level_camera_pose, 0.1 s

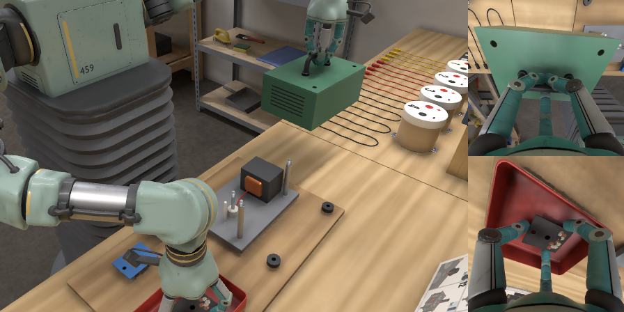R -60 599 363, 0 100 0, 62 0 78, 62, tips 0 -38 147, 34 20 147, -34 20 146. L 206 338 832, 0 100 0, -16 0 -99, 0, tips 0 4 146, 5 -5 146, -5 -4 147. Base. Camera 632, 1 60 80, 100 -2 0
R485650341500600500562500578062t500500500i500500500m500500500 L552584458500600500484500401000t500500500i500500500m500500500 B500500500

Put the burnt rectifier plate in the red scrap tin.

R485650341500600500562500578060 L551584458500600500484500401048t500470477i466521464m536522462
